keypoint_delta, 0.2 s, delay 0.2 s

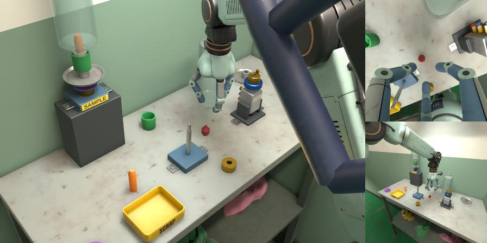R 95 594 807, 0 100 0, 95 0 -33, 43, tips 0 -30 146, 26 15 146, -25 15 147. Base. Camera 705, 2 64 77, 100 -3 0

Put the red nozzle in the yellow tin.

R489549492492500493505501508t500500500i500500500m500500500 B500500500
